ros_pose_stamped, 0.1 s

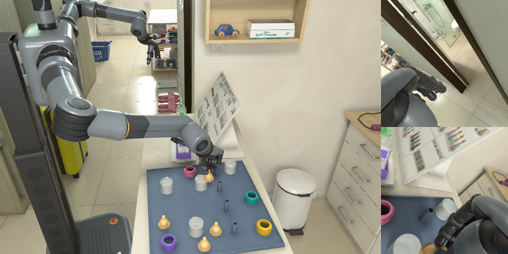R 514 -418 954, 0 0 -100, 84 55 0, 3, tips 17 36 123, 24 55 124, 6 55 125, -14 43 56. L 518 424 1118, 0 0 -100, -64 -77 0, 96, tips 17 13 122, 29 -106 123, 6 -107 125, -18 -107 121. Camera 168 -1184 1627, 29 81 -51, 94 -34 0
right_pose: {position: {x: 0.5139, y: -0.4175, z: 0.9542}, orientation: {x: -0.476, y: -0.880, z: 0.001, w: 0.001}}
right_gripper: {position: 0.0029}
right_thumb: {thumb_x: 0.0170, thumb_y: 0.0360, thumb_z: 0.1232}
right_index: {index_x: 0.0242, index_y: 0.0554, index_z: 0.1241}
right_middle: {middle_x: 0.0056, middle_y: 0.0554, middle_z: 0.1246}
right_ring: {ring_x: -0.0136, ring_y: 0.0429, ring_z: 0.0560}
left_pose: {position: {x: 0.5180, y: 0.4241, z: 1.1184}, orientation: {x: -0.940, y: 0.342, z: -0.002, w: 0.001}}
left_gripper: {position: 0.0960}
left_thumb: {thumb_x: 0.0169, thumb_y: 0.0126, thumb_z: 0.1220}
left_index: {index_x: 0.0291, index_y: -0.1060, index_z: 0.1235}
left_middle: {middle_x: 0.0056, middle_y: -0.1069, middle_z: 0.1246}
left_ring: {ring_x: -0.0180, ring_y: -0.1070, ring_z: 0.1210}

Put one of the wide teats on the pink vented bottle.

right_pose: {position: {x: 0.5274, y: -0.3698, z: 0.9680}, orientation: {x: -0.476, y: -0.879, z: -0.001, w: 0.000}}
right_gripper: {position: 0.0000}
right_thumb: {thumb_x: 0.0177, thumb_y: 0.0447, thumb_z: 0.1205}
right_index: {index_x: 0.0242, index_y: 0.0513, index_z: 0.1226}
right_middle: {middle_x: 0.0056, middle_y: 0.0503, middle_z: 0.1225}
right_ring: {ring_x: -0.0134, ring_y: 0.0432, ring_z: 0.0560}
left_pose: {position: {x: 0.5181, y: 0.4240, z: 1.1184}, orientation: {x: -0.940, y: 0.342, z: -0.002, w: 0.000}}
